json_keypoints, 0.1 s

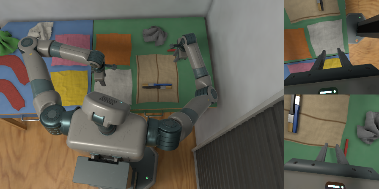R 686 -280 880, 6 18 -98, 98 18 9, 34. L 410 137 1013, 0 0 -100, -99 -13 0, 50. Base. Camera -131 -153 2357, 34 4 -94, 13 -99 1
{"right": {"points": [678.3, -300.9, 997.7, 659.5, -284.7, 877.2, 712.0, -274.9, 882.3]}, "left": {"points": [410.1, 137.8, 1132.8, 375.4, 132.6, 1012.8, 444.8, 142.1, 1012.8]}, "base": [0.0, 0.0, 0.000]}

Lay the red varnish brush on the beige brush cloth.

{"right": {"points": [731.1, -320.1, 997.8, 716.0, -309.4, 876.2, 768.3, -298.9, 882.5]}, "left": {"points": [410.1, 138.0, 1132.8, 375.4, 132.7, 1012.8, 444.8, 142.1, 1012.7]}, "base": [-0.1, 0.1, 0.000]}
